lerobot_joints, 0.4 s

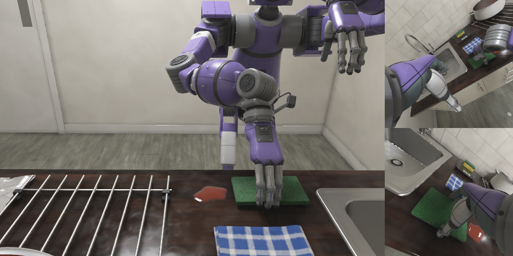R joints 99 24 -65 69 43 -69 43, 700 -110 20, 2 2 -100, 100 0 2, 91, tips 15 -6 125, 21 100 125, 4 101 126, -12 99 121. L joints 135 34 -76 108 75 -97 71, 515 69 250, 0 0 -100, -100 0 0, 96, tips 15 12 123, 21 -106 124, 4 -106 125, -13 -107 122. Torso joints 402. Camera 1239 -278 411, -91 1 -42, 1 100 1
{"right_j1.pos": 99.4, "right_j2.pos": 23.6, "right_j3.pos": -65.1, "right_j4.pos": 69.3, "right_j5.pos": 43.2, "right_j6.pos": -69.0, "right_j7.pos": 43.0, "right_grip.pos": 95, "right_thumb_x.pos": 15.1, "right_thumb_y.pos": -5.5, "right_thumb_z.pos": 124.6, "right_index_x.pos": 20.7, "right_index_y.pos": 100.0, "right_index_z.pos": 125.3, "right_middle_x.pos": 4.1, "right_middle_y.pos": 101.2, "right_middle_z.pos": 125.7, "right_ring_x.pos": -12.5, "right_ring_y.pos": 99.0, "right_ring_z.pos": 121.4, "left_j1.pos": 135.0, "left_j2.pos": 34.3, "left_j3.pos": -75.8, "left_j4.pos": 108.1, "left_j5.pos": 74.6, "left_j6.pos": -97.3, "left_j7.pos": 70.8, "left_grip.pos": 100, "left_thumb_x.pos": 15.1, "left_thumb_y.pos": 12.0, "left_thumb_z.pos": 123.1, "left_index_x.pos": 21.1, "left_index_y.pos": -105.7, "left_index_z.pos": 124.2, "left_middle_x.pos": 4.0, "left_middle_y.pos": -106.2, "left_middle_z.pos": 125.3, "left_ring_x.pos": -12.5, "left_ring_y.pos": -106.9, "left_ring_z.pos": 121.5, "t1.pos": 402.3}

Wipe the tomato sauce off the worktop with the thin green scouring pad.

{"right_j1.pos": 97.9, "right_j2.pos": 26.9, "right_j3.pos": -64.0, "right_j4.pos": 70.0, "right_j5.pos": 44.3, "right_j6.pos": -67.2, "right_j7.pos": 40.6, "right_grip.pos": 91, "right_thumb_x.pos": 14.9, "right_thumb_y.pos": -2.7, "right_thumb_z.pos": 125.2, "right_index_x.pos": 20.8, "right_index_y.pos": 98.7, "right_index_z.pos": 125.4, "right_middle_x.pos": 4.1, "right_middle_y.pos": 101.0, "right_middle_z.pos": 125.7, "right_ring_x.pos": -12.5, "right_ring_y.pos": 96.8, "right_ring_z.pos": 122.3, "left_j1.pos": 135.0, "left_j2.pos": 34.2, "left_j3.pos": -75.8, "left_j4.pos": 108.0, "left_j5.pos": 74.6, "left_j6.pos": -97.3, "left_j7.pos": 70.8, "left_grip.pos": 100, "left_thumb_x.pos": 15.1, "left_thumb_y.pos": 12.0, "left_thumb_z.pos": 123.1, "left_index_x.pos": 21.1, "left_index_y.pos": -105.7, "left_index_z.pos": 124.2, "left_middle_x.pos": 4.0, "left_middle_y.pos": -106.2, "left_middle_z.pos": 125.3, "left_ring_x.pos": -12.5, "left_ring_y.pos": -106.9, "left_ring_z.pos": 121.5, "t1.pos": 402.3}
